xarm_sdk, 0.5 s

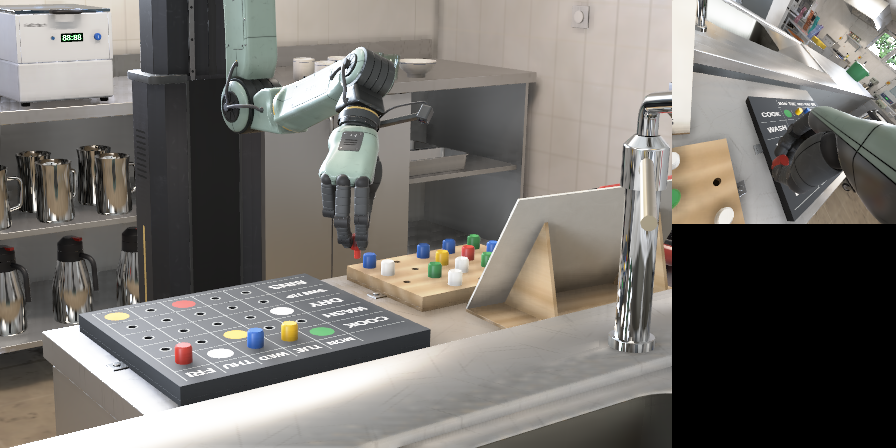R 512 -64 83, -1 1 -100, 64 -77 -1, 12, tips 20 42 148, 31 74 149, 7 72 149, -13 52 67. Camera 1855 -1032 511, -80 55 -24, 57 82 1
arm.set_servo_cartesian([511.8, -64.2, 82.8, -179.3, 0.1, 39.8])
arm.set_gripper_position(85)
arm.move_thumb(19.7, 42.4, 148.0)
arm.move_index(30.7, 73.6, 149.5)
arm.move_middle(7.2, 72.4, 149.4)
arm.move_ring(-13.4, 52.1, 67.5)

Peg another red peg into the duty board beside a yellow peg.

arm.set_servo_cartesian([576.5, -173.2, 81.5, -180.0, 0.0, 39.7])
arm.set_gripper_position(0)
arm.move_thumb(21.1, 60.3, 141.8)
arm.move_index(29.0, 64.1, 146.3)
arm.move_middle(7.2, 63.0, 145.4)
arm.move_ring(-13.4, 51.6, 67.4)
